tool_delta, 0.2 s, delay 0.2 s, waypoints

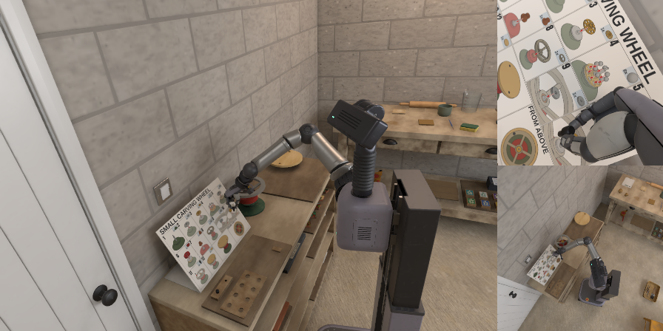R -159 808 1138, -1 100 0, -100 -1 4, 3, tips 13 27 104, 14 48 105, 6 38 54, -8 35 48. Base. Camera 976, -5 47 88, 99 11 0

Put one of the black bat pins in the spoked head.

R435495481501499502497t501507498i502491497m500500500r500500500 B500500500
